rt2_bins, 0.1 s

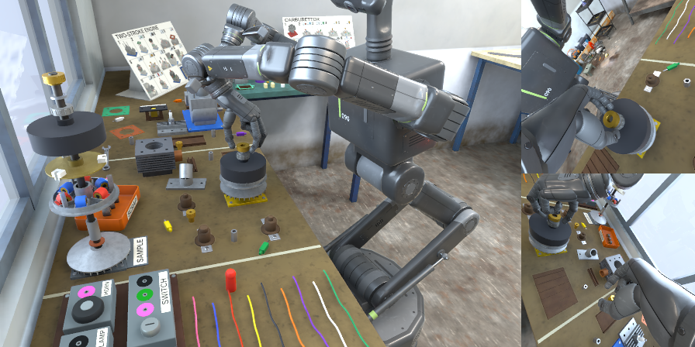R 394 -282 205, 0 1 -100, 91 42 0, 11, tips 15 28 124, 15 65 125, 6 43 74, -10 40 66, -21 39 59. L 439 -28 146, 1 0 -100, 77 -64 1, 39, tips 15 -20 125, 24 -74 125, 6 -73 125, -10 -40 62, -22 -40 57. Base. Camera 779 758 555, -39 -78 -50, -90 44 1

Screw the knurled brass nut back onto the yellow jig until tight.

0 128 128 128 128 128 128 225 128 128 128 128 128 128 128 128 128 128 128 128 128 128 128 128 128 128 128 128 170 151 128 128 128 128 128 128 128 128 128 128 128 128 128 128 128 128 128 128
